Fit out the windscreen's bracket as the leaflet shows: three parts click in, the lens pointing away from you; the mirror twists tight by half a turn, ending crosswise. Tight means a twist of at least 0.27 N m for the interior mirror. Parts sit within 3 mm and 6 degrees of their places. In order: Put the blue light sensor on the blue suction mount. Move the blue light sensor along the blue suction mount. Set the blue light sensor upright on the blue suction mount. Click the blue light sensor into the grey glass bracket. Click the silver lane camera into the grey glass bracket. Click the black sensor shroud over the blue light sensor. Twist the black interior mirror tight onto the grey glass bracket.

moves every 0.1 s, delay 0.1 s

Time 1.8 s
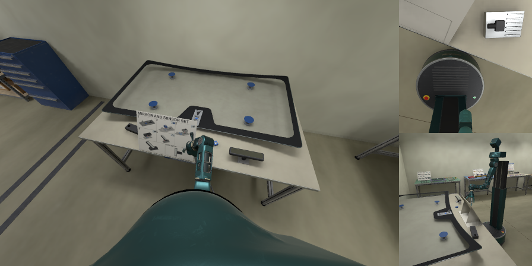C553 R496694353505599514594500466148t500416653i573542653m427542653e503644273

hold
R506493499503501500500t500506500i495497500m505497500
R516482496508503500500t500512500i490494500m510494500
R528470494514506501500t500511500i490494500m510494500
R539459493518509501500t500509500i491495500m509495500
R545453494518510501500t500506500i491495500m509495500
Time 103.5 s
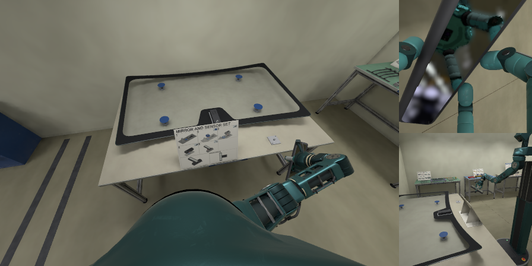C553 R636663323548583529581470449057t500443652i523513648m477513648e562616267

B568502530
B571503531
B573503532
B574503530
B574503529
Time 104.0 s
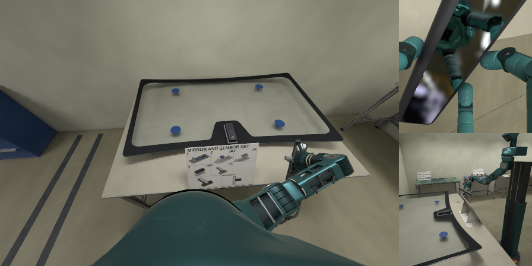C553 R635663322548583528581470449057t500443652i523513648m477513648e562616266

B573503529
B571502528
B569502527
B565502526
B561502525
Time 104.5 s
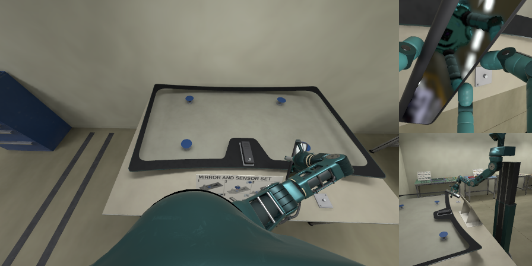C553 R636663322548583528581470449057t500443652i523513648m477513648e562616266

B555502522
B550501519
B544501516
R500498496 B537501514
R500499497 B529501512
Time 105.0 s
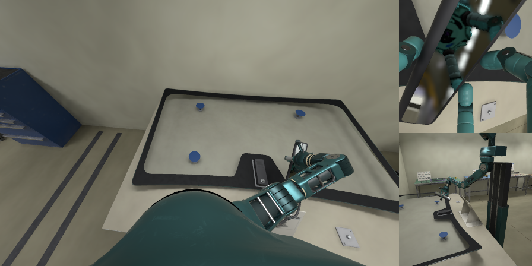C553 R636663322548583528581470449057t500443652i523513648m477513648e562616267

B522501508
B514501505
B506501502
hold
hold
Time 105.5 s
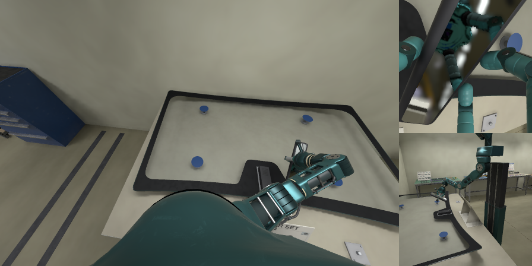C553 R636663322548583528581470449057t500443652i523513648m477513648e562616269

hold
hold
hold
B497500499
B487500498
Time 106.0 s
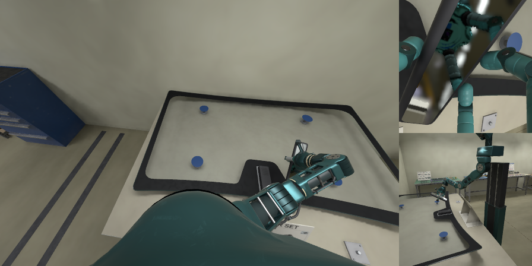C553 R636663322548583528581470449057t500443652i523513648m477513648e562616270

B477500497
B475500500
B484500503
B495500511
B500500524
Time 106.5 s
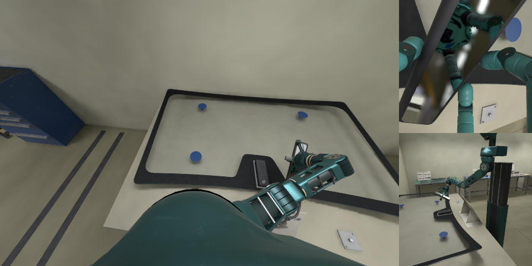C552 R636662323548583529581471449057t500443652i523513648m477513648e561616274

B501500537
R498501506 B501500541
B501500533
B500500515
R501497494
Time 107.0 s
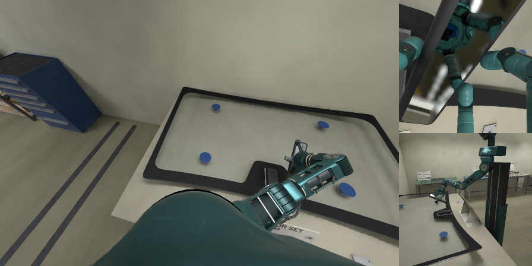C553 R636663322548583528581470449057t500443652i523513648m477513648e562616269

hold
hold
hold
hold
hold
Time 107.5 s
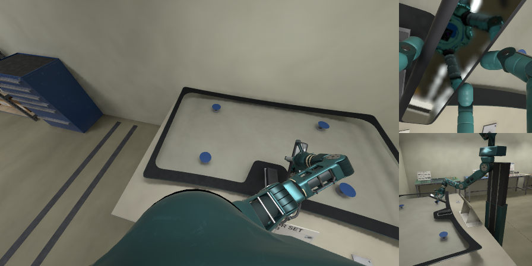C553 R636663322548583528581470449057t500443652i523513648m477513648e562616269

hold
hold
hold
hold
R497504498495491497500
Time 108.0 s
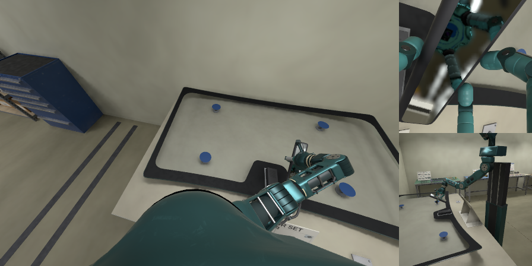C553 R636663322548583529581470449057t500443652i523513648m477513648e562616270

R495509495489481492500
R493515492483471488500
R492519490478465487500
R491520490476462487500
R490519490476461488500
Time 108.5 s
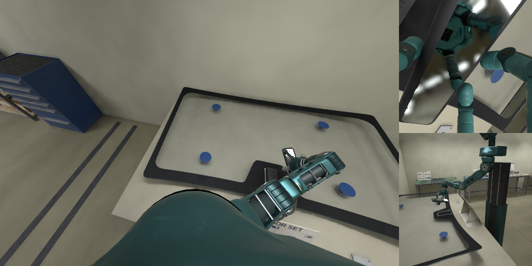C553 R633670319550582528585448500057t500443652i523513648m477513648e561616273

R489519489476460491500
R489518487476459494500
R490517486478458501500
R490515485480460509500
R484505483484466514500
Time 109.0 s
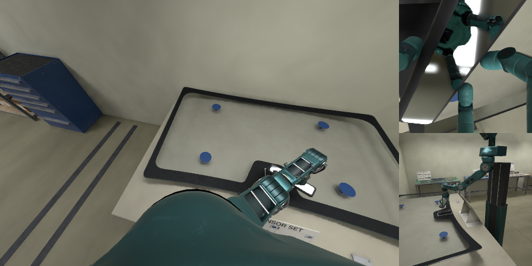C553 R628680312536589527551457575056t500443652i523513648m477513648e558617276

R476498482488473515500
R475500485492482513500
R479505489495489509500
R487505494498495505500
hold
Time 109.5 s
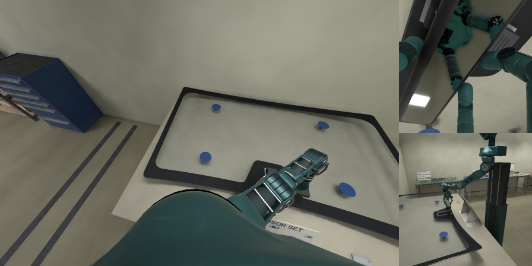C553 R616683304506598520525479595056t500443652i523513648m477513648e561613278

R500500500500500500500
hold
R500499500
R499499500
R493500499
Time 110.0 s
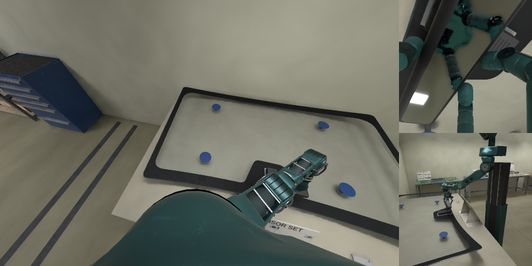C553 R616683304505598520525479595056t500443652i523513648m477513648e560613277

R488502498499500500500
R490505498
R496507499
R499508499
R500507500
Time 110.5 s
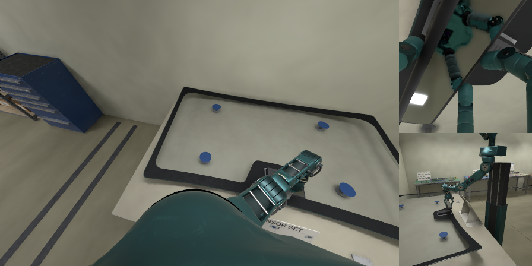C553 R613686304505598519525480595056t500443652i523513648m477513648e557618276

R500506500
R500506500
R500504500
hold
hold
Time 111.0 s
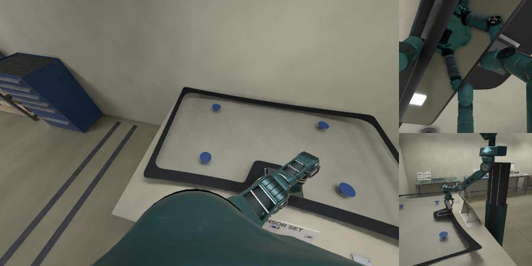C553 R613689304505598519525480595056t500443652i523513648m477513648e558617277

R501501500501504500500
R501501500501508500500
R502501500500514500500
R503501499500520500500
R503501499501524500500
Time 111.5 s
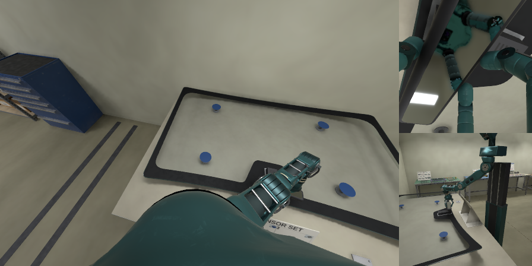C553 R613689304508598517539481590056t500443652i523513648m477513648e559615277

R504501498501527500500
R504501498501528500500
R503501497500529500500
R503501497500529499500
R503501497501529499500
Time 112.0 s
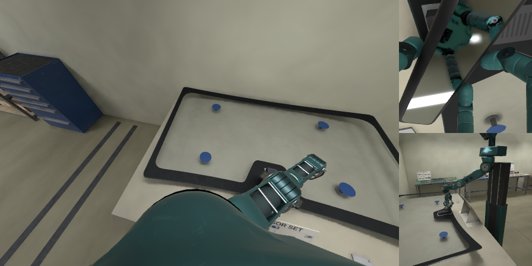C553 R615689302516598511577481561056t500443652i523513648m477513648e564609277

R502501496501528500500
R502501496501528500500
R502501496500529500500
R501501496500529499500
R501501496500528499500
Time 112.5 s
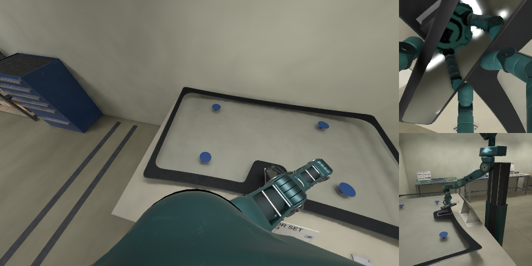C553 R616689300519598501597481514056t500443652i523513648m477513648e565608275

R500501496501528499500
R500501496500529499500
R499501496500529499500
R499501496500528499500
R499501496500528499500
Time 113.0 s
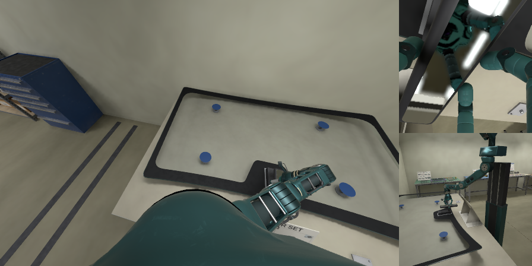C553 R616689297518598491591480463056t500443652i523513648m477513648e563614271

R498501496500529499500
R498501497500529499500
R497501497500528499500
R497501497499528499500
R497501498499529499500
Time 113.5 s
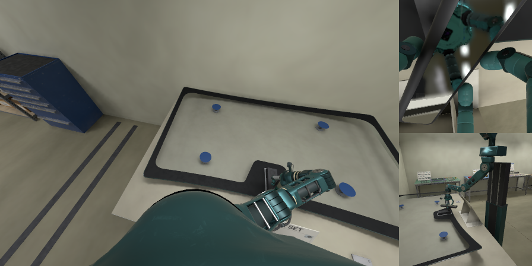C553 R615689295511598484561481423056t500443652i523513648m477513648e558621267

R496501498499529499500
R496501498500528499500
R496501499500528499500
R496501499499529500500
R496501500499528500500
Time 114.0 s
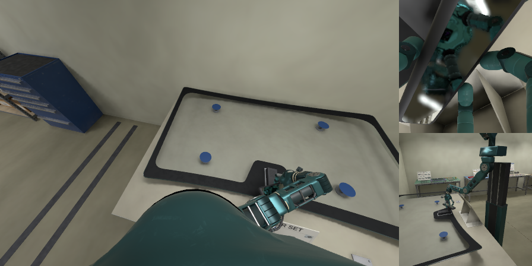C553 R612689294502598481514481403056t500443652i523513648m477513648e553628264

R496501500499525499500
R497501500499521499500
R498501501499516500500
R499501501499511500500
R499501501499508500500
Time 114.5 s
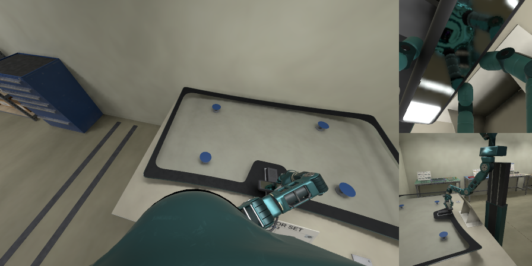C553 R610689294494598482478481404056t500443652i522513648m477513648e549631263

R500501500498505499500
R500501500498503499500
R500501500499502500500
hold
hold
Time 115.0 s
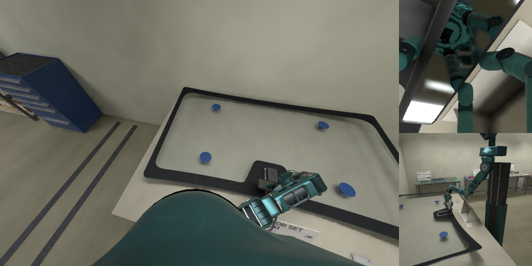C553 R610689294494598482473481405056t500443652i522513648m477513648e548632263

Rt500531495i485491493m516491493
R500500500t500511500i495497498m506497498
Rt500499500i501500500m499500500
R500499501t500499500
R501496501t500499500i502501500m498501500
R501492501t500499500i502501500m498501500
R501482501500501499500t500496500i508504501m492504501
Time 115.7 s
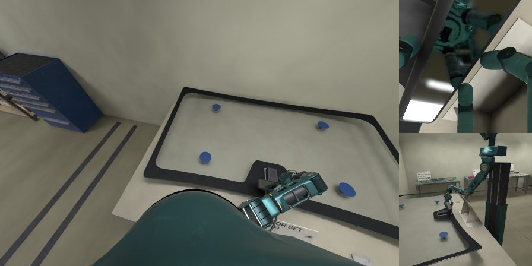C553 R610688294493598481473480406061t500439652i524514648m475514649e548632263

R500472500502500498500t500490500i522513503m479512503
R499464495507499495500t500486500i528516503m471517503
R498461490513499492500t500487500i525514502m475514502
R493467486515499489500t500495500i515509501
R487477486515499486500t500501500
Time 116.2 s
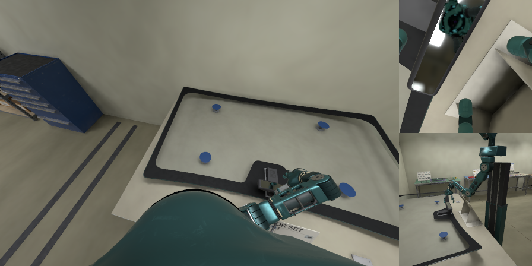C553 R610672292503600494472495404115t500424652i552530652m447531652e545634259

R481485489513499483500t500505500
R478489493512500481500t500505500
R477491496510500482500t500504500
R478493497509500483500t500504500
R483494497507501486500t500504500
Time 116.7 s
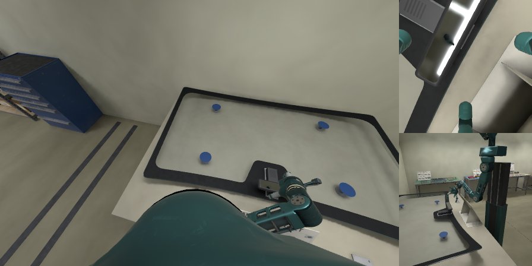C553 R601664288534593516477524406117t500430652i556533653m444533652e524646249

R487495497505501490500t500504500
hold
R498500500
R500500501500500500500
hold
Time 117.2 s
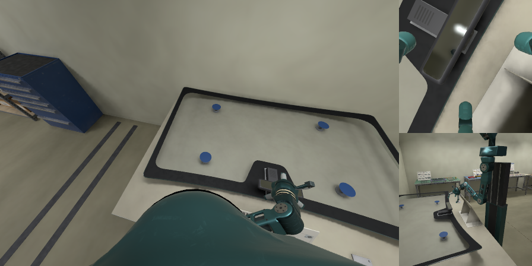C553 R597662287545587521479533408114t500434652i556533653m444533652e510649245

R500500500
hold
hold
hold
hold
hold
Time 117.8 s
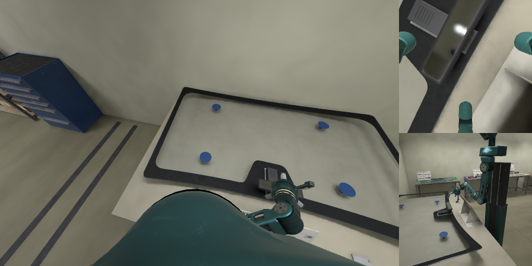C553 R596662287545587521479533408114t500434652i556533653m444533652e510649245

hold
hold
hold
hold
hold
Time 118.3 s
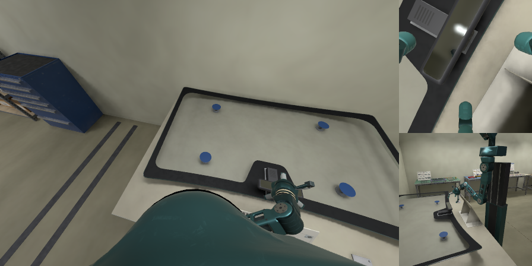C553 R596662287545587521479533408114t500434652i556533653m444533652e510649245

done
